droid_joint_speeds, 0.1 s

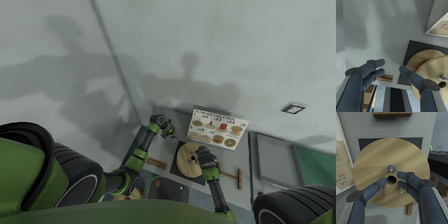R joints -17 -31 119 -18 -52 -150, 325 -172 169, 0 1 -100, -99 10 0, 21, tips 0 -20 145, 12 19 146, -12 18 146. L joints -14 -1 98 39 -89 102, 441 58 188, 0 0 -100, -7 -100 0, 30, tips 0 24 146, 12 -23 147, -12 -23 147. Torso joints 842. Base. Camera 102 11 1033, 55 9 -83, 15 -99 0

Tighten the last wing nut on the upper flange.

[-0.01, 0.01, -0.02, 0.00, 0.01, -0.04, 0.83, 0.000, 0.000, 0.000, 0.000, 0.000, 0.000, 0.000, 0.000, 0.000, 0.00, 0.00, 0.00, 0.00, 0.00, 0.00, 0.76, 0.000, 0.000, 0.000, 0.000, 0.000, 0.000, 0.000, 0.000, 0.000, 0.000, 0.000, 0.000, 0.00]
